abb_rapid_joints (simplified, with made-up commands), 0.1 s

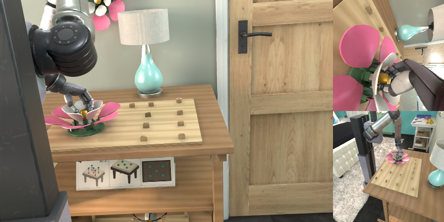R joints 133 -1 38 128 -82 -71 134, 385 -98 870, -27 -33 -90, 78 -63 -1, 23, tips 12 22 104, 18 58 105, 3 57 105, -10 52 102. Torso joints 747. Base. Camera -649 -340 1237, 94 -3 -35, -6 -100 -7
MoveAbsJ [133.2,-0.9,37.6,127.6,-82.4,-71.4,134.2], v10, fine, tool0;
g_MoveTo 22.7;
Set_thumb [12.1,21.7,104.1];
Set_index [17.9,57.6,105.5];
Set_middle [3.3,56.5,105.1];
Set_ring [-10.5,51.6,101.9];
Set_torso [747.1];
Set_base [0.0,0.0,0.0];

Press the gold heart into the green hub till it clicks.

MoveAbsJ [132.4,-1.3,37.0,127.4,-83.1,-71.0,134.7], v40, fine, tool0;
g_MoveTo 7.0;
Set_thumb [20.1,67.7,75.1];
Set_index [16.9,26.6,90.5];
Set_middle [4.3,40.5,98.1];
Set_ring [-10.5,52.3,101.9];
